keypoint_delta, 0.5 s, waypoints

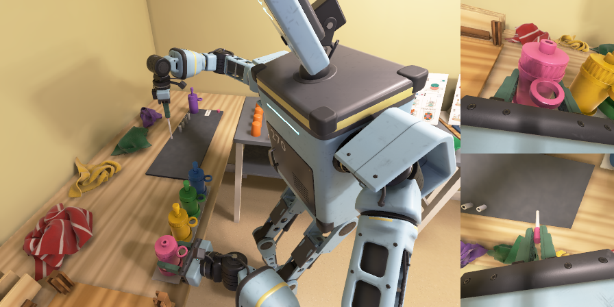R -273 482 901, 0 100 1, 21 1 -98, 11. L -178 647 349, -94 17 31, 32 1 95, 57. Base. Camera 718, 0 61 79, 100 -1 0

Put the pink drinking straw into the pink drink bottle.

R508479301492500492505500506 L500500500497500490503500509 B500500500
